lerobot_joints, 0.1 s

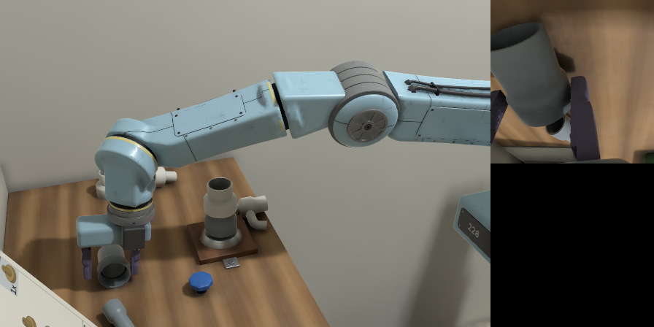R joints 5 73 -12 34 -5 80 -126, 797 -84 30, 12 7 -99, -99 2 -12, 59. Torso joints 463. Base. Camera 825 607 625, -25 -81 -52, -95 30 0
{"j1.pos": 4.8, "j2.pos": 73.1, "j3.pos": -11.7, "j4.pos": 34.2, "j5.pos": -5.0, "j6.pos": 79.7, "j7.pos": -125.5, "grip.pos": 81, "t1.pos": 463.3, "forward.pos": 0.0, "left.pos": 0.0, "turn_left.pos": 0.0}

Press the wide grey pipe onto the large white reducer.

{"j1.pos": 4.8, "j2.pos": 73.3, "j3.pos": -11.6, "j4.pos": 34.3, "j5.pos": -4.8, "j6.pos": 78.9, "j7.pos": -125.3, "grip.pos": 52, "t1.pos": 463.3, "forward.pos": 0.0, "left.pos": -0.1, "turn_left.pos": 0.0}
